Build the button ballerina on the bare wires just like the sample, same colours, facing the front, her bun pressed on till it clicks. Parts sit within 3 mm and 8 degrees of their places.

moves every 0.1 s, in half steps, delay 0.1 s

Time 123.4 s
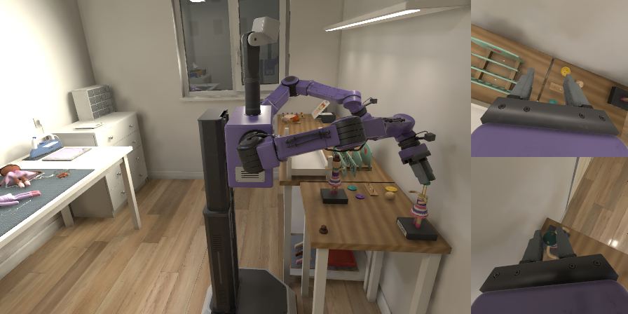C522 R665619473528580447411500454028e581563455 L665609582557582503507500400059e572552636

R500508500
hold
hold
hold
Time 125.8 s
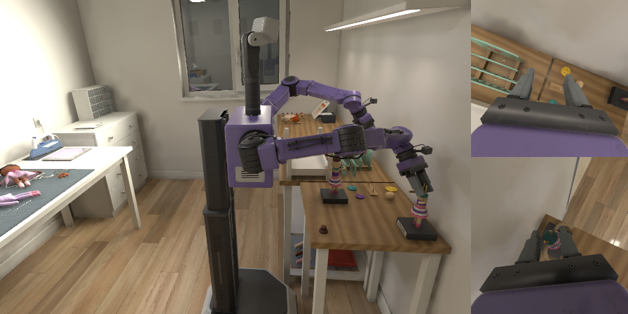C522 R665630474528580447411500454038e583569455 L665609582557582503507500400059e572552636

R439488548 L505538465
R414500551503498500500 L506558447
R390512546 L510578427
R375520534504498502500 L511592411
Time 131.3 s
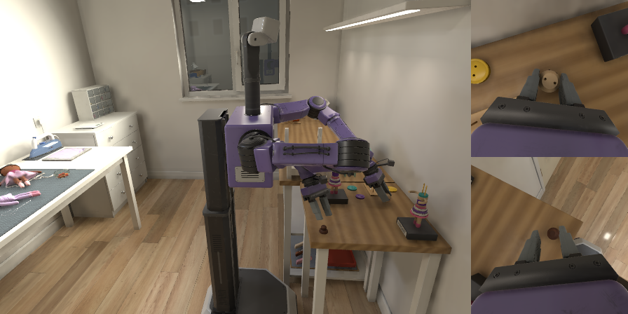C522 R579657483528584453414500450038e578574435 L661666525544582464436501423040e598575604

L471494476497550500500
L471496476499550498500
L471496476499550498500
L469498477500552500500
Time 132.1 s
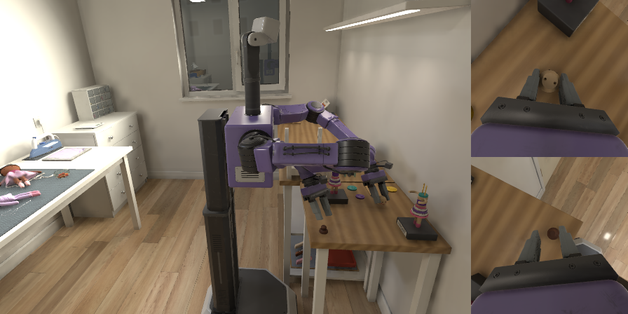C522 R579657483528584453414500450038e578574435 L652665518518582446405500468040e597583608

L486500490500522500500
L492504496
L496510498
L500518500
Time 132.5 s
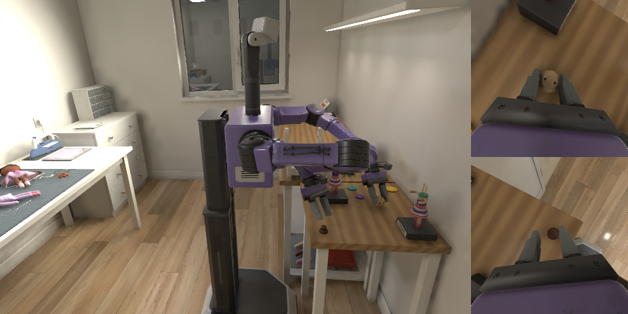C522 R579657483528584453414500450038e578574435 L650665516510582444402500482040e597585608

L500524500
L500524500
L500520500500500500519
hold
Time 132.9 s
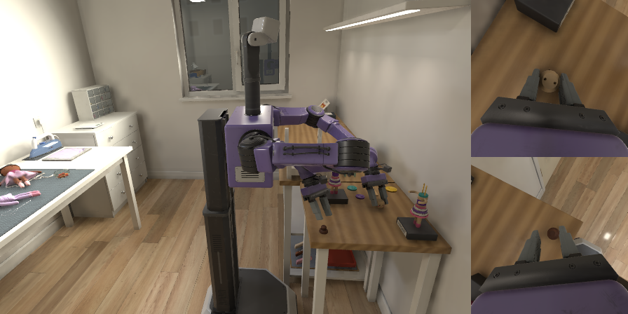C522 R579657483528584453414500450038e578574435 L650668516510582444402500482040e597587607

L500506500
hold
L500498500
L500478500
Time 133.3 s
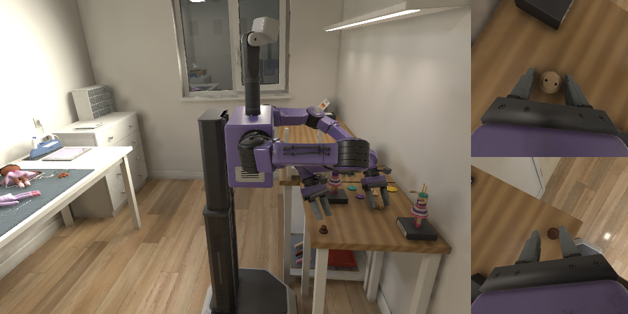C522 R579657483528584453414500450038e578574435 L650670516510582444402500482059e597588607

L498454501
L500436500
L498434501
L499450498
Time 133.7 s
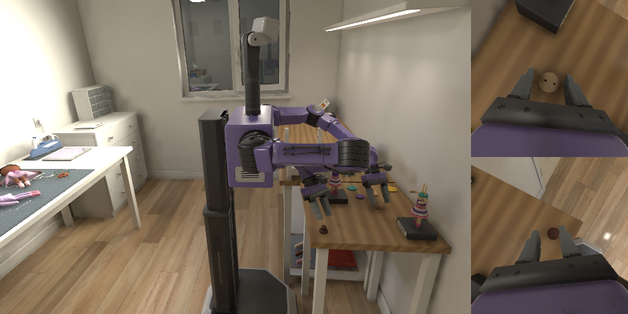C522 R579657483528584453414500450038e578574435 L650665516510582444402500482059e597585608

hold
hold
hold
hold
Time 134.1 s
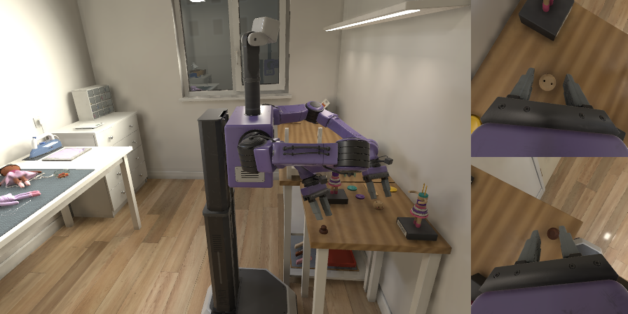C522 R579657483528584453414500450038e578574435 L650658516510582444402500482059e597582609

R507500503500496500500 L502492510
R515500507500490500503 L506486523500498500500
R531500513500480500500 L511470546500494500500
R544500521498470501504 L516458567500492500500
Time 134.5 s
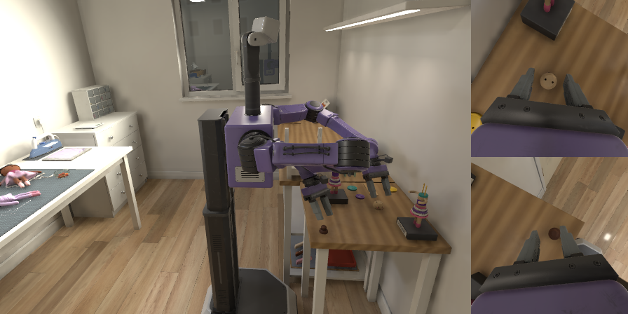C522 R580657484529584454415500447041e578573435 L650657518510582444402500482059e597582610

R558500527500462500500 L519444589500488500500
R569500532499454498503 L525434605500488500500
R576500535499452498500 L526428616500486500500e457460574
R577500536499448498503 L528426620500486500500e453464572
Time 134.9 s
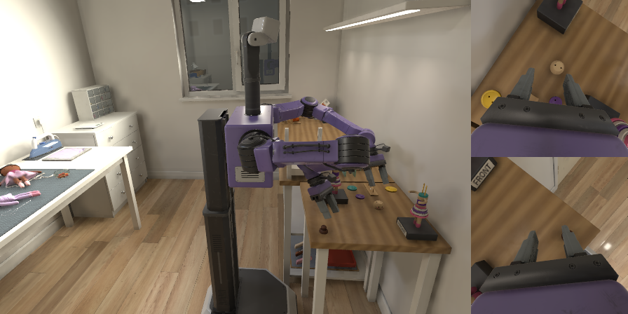C522 R589657488538584460427500431049e578572436 L653649532514582444403500476059e593578619

R577500536500448500500 L526424621500486500500
R578500538502448499504 L527426618500486500500
R577500536500448497500 L524432610500486500500
R577502536500450497500 L521440595500488500500
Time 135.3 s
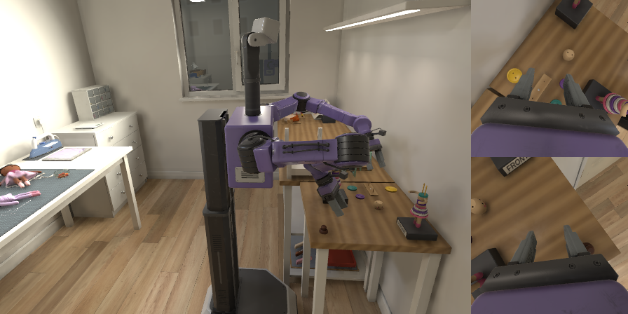C522 R601658494547584472449500414056e577570436 L658637551518582446405500468059e585572630

R577500536499450498500 L517454573500490500500
R577500536500450500503e496500491 L511468551
R575500537502448499500e496500491 L506482530501496502500
R575500537502448499500e495504486
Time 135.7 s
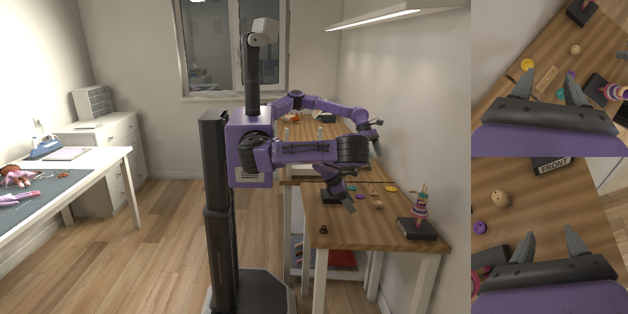C522 R613658499553583485474499403059e577571435 L660630562521582446407500464059e579571637

R574500539500448497500e496508488
R573502537500448497500e498514490
R573502537502448499500
R573500537502448499500
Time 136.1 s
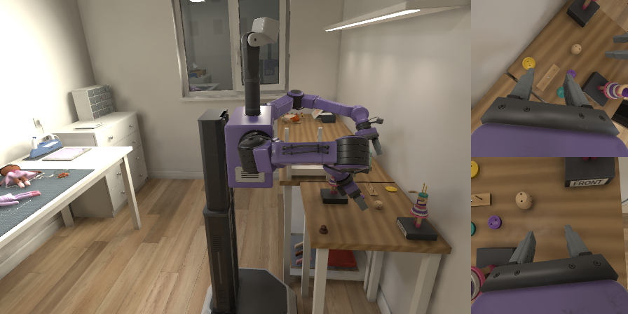C522 R625658505556583501503499400059e577571434 L660629563521582447407500463059e579570637

R571500538502450499500
R571500538502450499500
R571500538502450499500
R571500538502450499500
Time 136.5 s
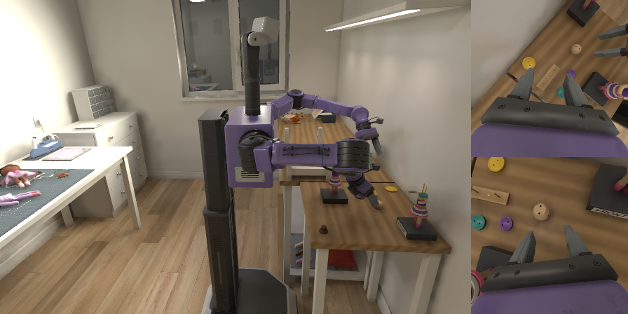C522 R636658511554583516530499405059e577574434 L660629563521582447407500463059e579570637

R564500536502452499500
R556500531502458499500
R543500523502468499500
R530500518502476499500
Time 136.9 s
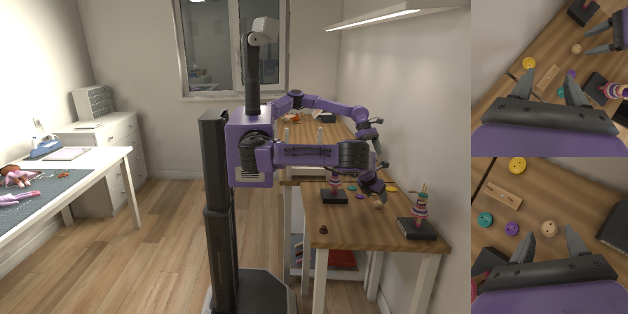C522 R646658517548582529553499415059e578575437 L660629563521582447407500463059e579570637

R517500510
hold
hold
hold
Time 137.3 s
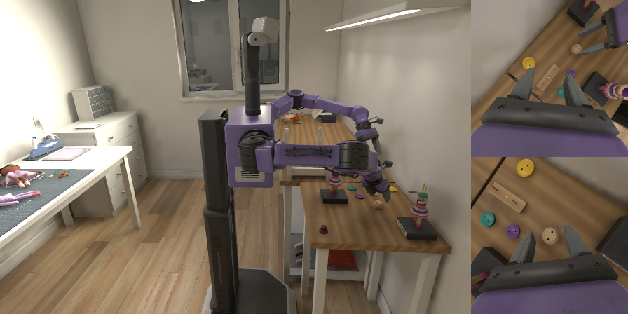C522 R649658518546582534559500420059e579577439 L660629563521582447407500463059e579570637

hold
R502518503
R506536505
R507554507
R507560507
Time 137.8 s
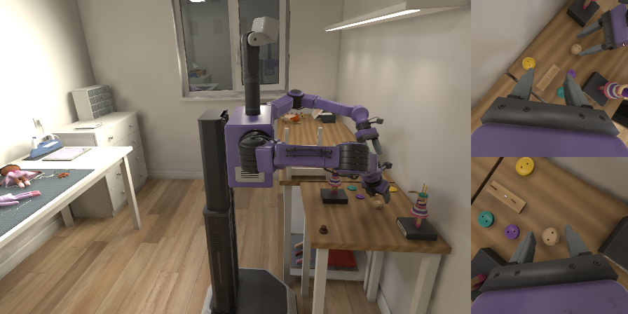C522 R650661519546582534559500420059e580578440 L660629563521582447407500463059e579570637

R505550504
R502536503
hold
hold
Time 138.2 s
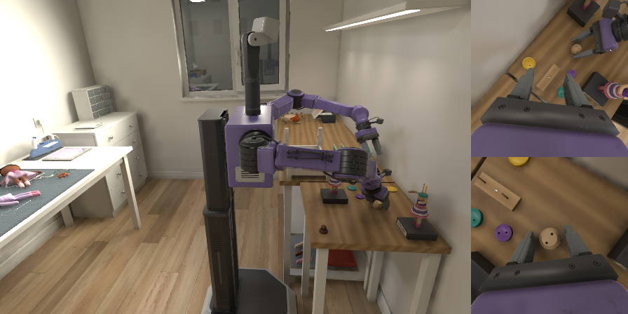C522 R651669520546582534559500420059e581583443 L660629563521582447407500463059e579570637

hold
R500500500500500500460
R500500500500500500460
R500500500500500500460
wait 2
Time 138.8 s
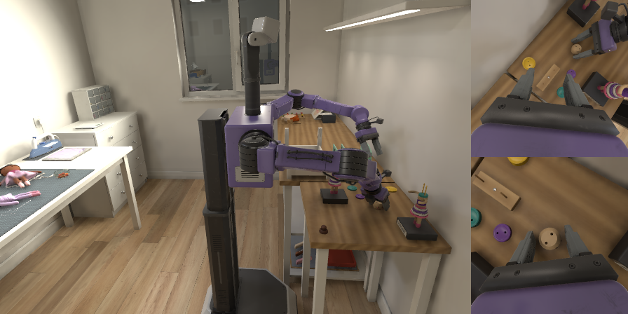C522 R651670520546582534559500419059e581584443 L660629563521582447407500463059e579570637

R500500500500500500460
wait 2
R499492498502502499500
R499482496502506499500
R505468489502514499500
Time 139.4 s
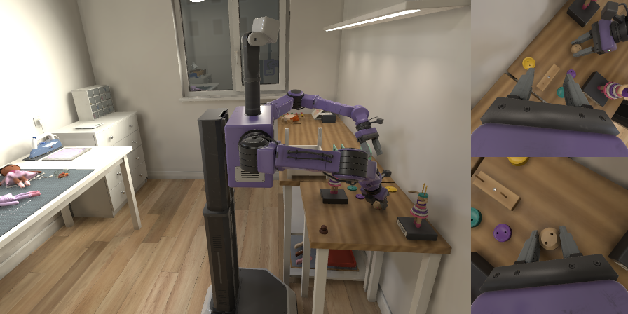C522 R651669520546582534559500419040e581584443 L660629563521582447407500463059e579570637

R507456483500522500500
R512448475500534500500
R515444470500542500500
R516442467500548500500
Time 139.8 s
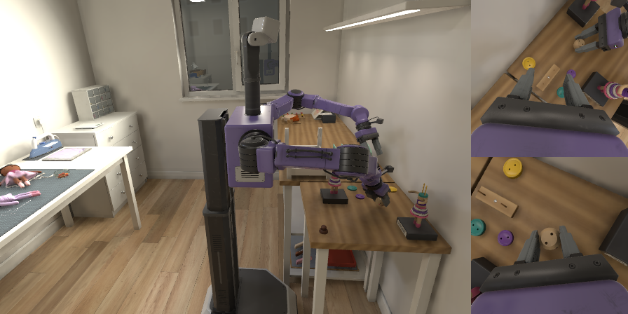C522 R652663517550582528548500412040e580581441 L660629563521582447407500463059e579570637

R516442464498552501500
R515442462498552501500
R515442462500552500500
R514442464500552500500
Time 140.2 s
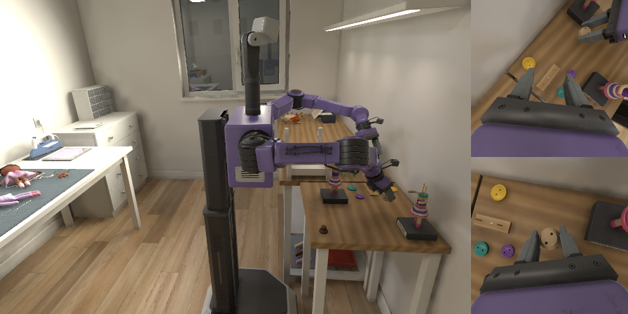C522 R655654511556582513523500403040e580575441 L660629563521582447407500463059e579570637

R512442462500552500500
R511442463500554500500
R511442463500554500500
R511442463500552500500
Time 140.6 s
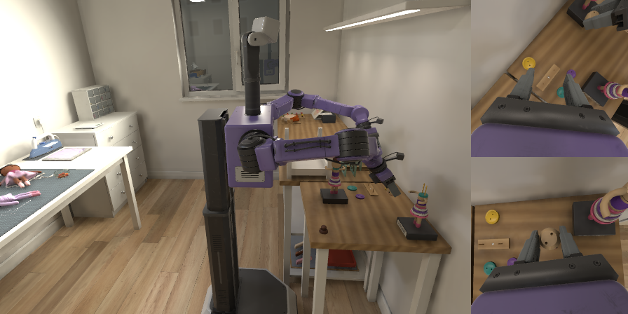C522 R657645505557582497494501400040e580569443 L660629563521582447407500463059e579570637

R510442461498552501500
R510442461498552501500
R510442461498552501500
R510444459500552500500
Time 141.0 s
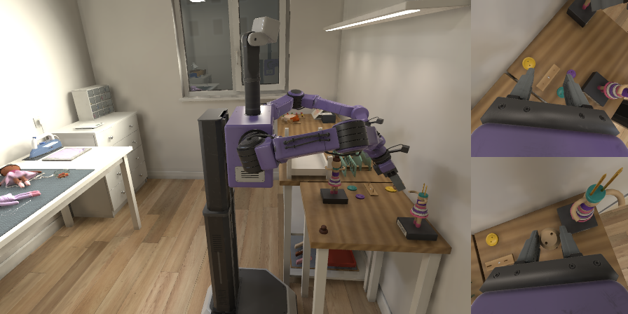C522 R658636500554582481466500406040e580564447 L660629563521582447407500463059e579570637

R512446458499552498500
R511448456500552500500
R512448455500552500500
R511448456500552500500
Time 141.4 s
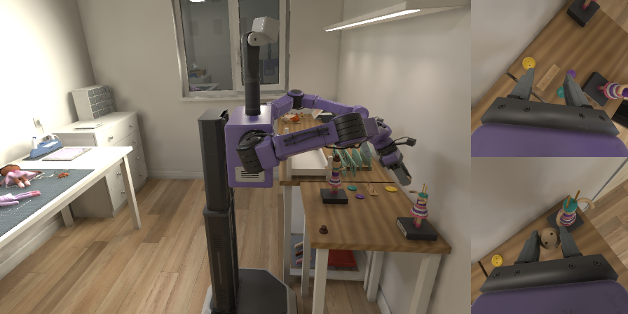C522 R660627493547582467441500419040e580560451 L660629563521582447407500463059e579570637

R511450456500552500500
R508454460498548501500
R508458463498544501500
R506468471498534501500
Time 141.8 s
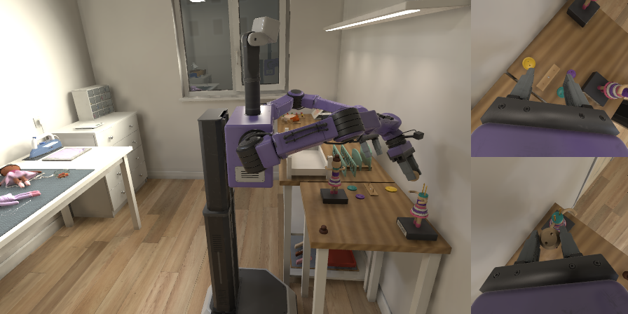C522 R662620486535582455421500438040e580557456 L660629563521582447407500463059e579570637

R503478480499524498500
R502488489
R501494494
hold
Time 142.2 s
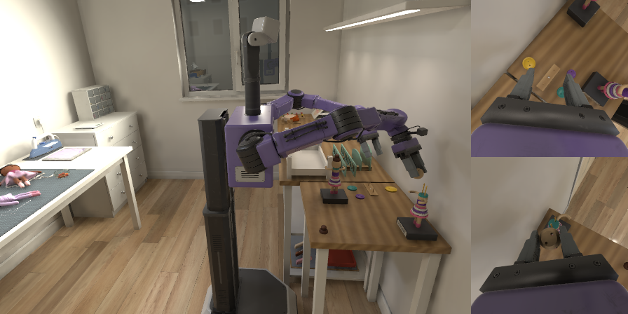C522 R662616483529582451414500449040e580557460 L660629563521582447407500463059e579570637

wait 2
R502500486
R506502471
R513504452
R516508442
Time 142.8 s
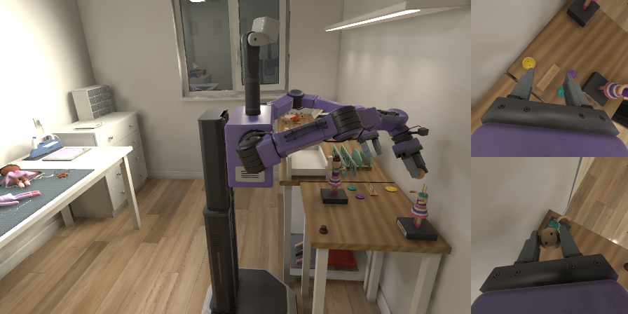C522 R663616481530582450414500449040e580557460 L660629563521582447407500463059e579570637

R513512452
R508516470
R504516488
R500512497
